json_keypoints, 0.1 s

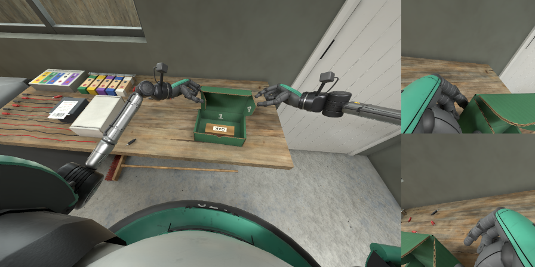R 535 -164 162, -7 87 -49, 100 8 0, 17, tips 15 25 124, 16 69 126, 6 43 74, -10 41 66, -22 39 59. L 528 66 158, -7 -86 -50, -100 7 1, 18, tips 15 -24 124, 15 -70 126, 6 -43 74, -10 -40 66, -21 -39 60. Base. Head 8 53. Camera 92 10 529, 56 8 -82, 14 -99 -1
{"right": {"points": [543.3, -268.5, 221.0, 516.8, -165.6, 162.3, 553.5, -162.7, 162.3], "thumb": [15.1, 24.5, 123.8], "index": [15.7, 69.4, 125.8], "middle": [5.8, 43.3, 73.8], "ring": [-9.6, 40.5, 66.0], "little": [-21.6, 39.0, 59.4]}, "left": {"points": [535.5, 169.5, 217.9, 508.9, 67.5, 157.7, 546.4, 64.7, 157.5], "thumb": [15.2, -24.0, 123.8], "index": [15.1, -69.7, 126.0], "middle": [6.4, -43.3, 73.9], "ring": [-9.9, -39.8, 66.0], "little": [-21.5, -38.7, 59.8]}, "base": [0.0, 0.0, 0.000], "head": [0.138, 0.925]}

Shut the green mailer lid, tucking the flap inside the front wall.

{"right": {"points": [540.2, -264.9, 220.6, 514.5, -161.8, 161.9, 551.4, -159.2, 162.0], "thumb": [15.2, 24.3, 123.9], "index": [15.5, 69.2, 125.8], "middle": [5.7, 43.3, 73.9], "ring": [-9.6, 40.6, 65.3], "little": [-21.4, 39.1, 59.4]}, "left": {"points": [536.6, 168.4, 218.6, 509.4, 66.6, 158.3, 546.3, 63.6, 158.1], "thumb": [15.2, -24.0, 124.8], "index": [15.1, -68.8, 125.0], "middle": [6.4, -43.4, 74.0], "ring": [-9.9, -39.7, 65.9], "little": [-21.3, -38.7, 59.8]}, "base": [0.0, 0.1, 0.000]}
